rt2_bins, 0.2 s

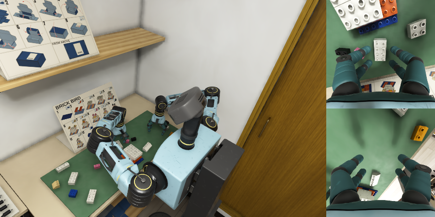R 390 -287 78, -1 1 -100, -91 -42 0, 73, tips 19 -44 131, 19 45 131, -19 44 131, -19 -44 131. L 502 -58 59, 0 0 -100, 31 95 0, 41, tips 18 28 131, 19 -28 131, -19 -28 131, -19 28 131. Base. Camera -180 582 1027, 43 -68 -59, -78 -61 14

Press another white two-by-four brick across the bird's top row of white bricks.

0 134 105 124 128 128 99 90 128 128 128 128 128 128 128 128 128 128 128 128 128 128 128 128 128 128 162 128 128 128 128 128 128 128 128 128 128 128 128 128 128 128
